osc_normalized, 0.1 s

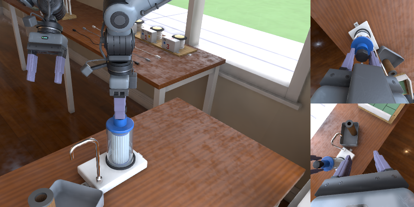R 370 -249 1103, 58 0 -82, -1 -100 -1, 66. L 384 -33 1026, 0 1 -100, 100 10 0, 45. Base. Camera 1053 73 1470, -85 -1 -53, -5 100 6

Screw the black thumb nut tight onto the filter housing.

[0.000, 0.000, 0.000, 0.000, 0.000, 0.000, -0.41, 0.001, 0.003, 0.002, 0.001, -0.005, 0.326, 0.04, 0.000, 0.000, 0.000]
